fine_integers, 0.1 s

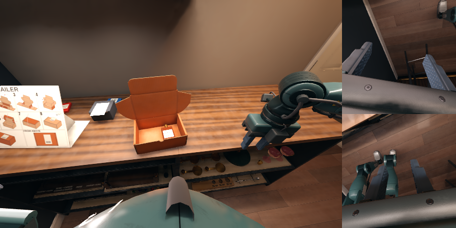R 344 -251 1086, 1 0 -100, 0 -100 0, 40. L 199 501 1087, -15 10 -98, -29 -95 -5, 88. Base. Head 3 42. Camera 112 5 1421, 74 4 -67, 5 -100 0
34425,-25125,108639,-31406,-36,-165,3961,19900,50091,108749,-30195,4439,2500,8824,0,0,0,508,7326

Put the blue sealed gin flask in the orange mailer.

34438,-25124,108614,-31414,-36,-145,3961,19922,50065,108757,-30188,4442,2485,8824,-491,3044,-1289,512,7304
